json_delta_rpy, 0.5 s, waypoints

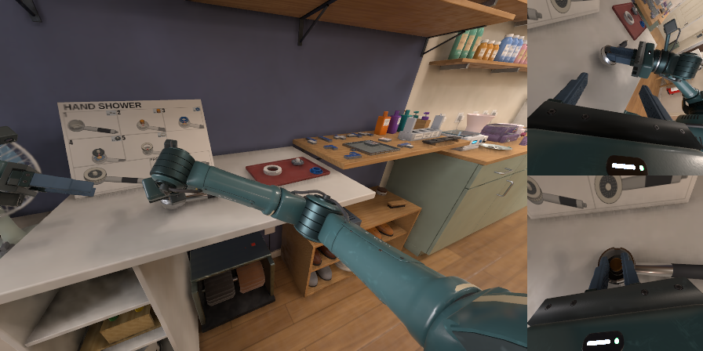R 598 66 38, 73 21 -65, 28 -96 0, 23. L 546 213 112, 18 -86 -48, -78 -42 47, 92. Base. Head -20 26. Camera 115 -31 304, 84 -31 -45, -34 -94 0

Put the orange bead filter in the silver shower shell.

{"right": {"position": {"x": 0.0, "y": 0.0, "z": -14.9}, "rotation": {"roll": -0.2, "pitch": 0.4, "yaw": 0.0}, "grip": 0.13}, "left": {"position": {"x": 0.4, "y": 0.0, "z": -0.4}}, "base": {"forward": 0.0, "left": -0.1, "turn_left": 0.0}, "head": {"pan": 0.1, "tilt": 0.0}}
